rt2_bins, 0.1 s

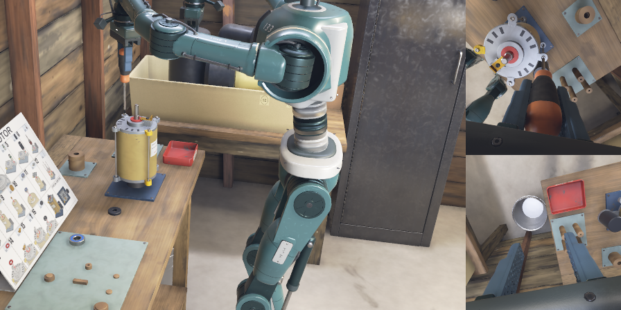R 374 -305 384, -1 -1 -100, -1 100 -1, 50. L 531 -47 370, 1 0 -100, 63 -78 1, 29. Base. Camera 67 1611 921, 7 -90 -43, -99 -11 7

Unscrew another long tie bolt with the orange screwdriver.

0 128 128 128 128 128 128 139 128 128 128 128 128 173 253 128 128 128
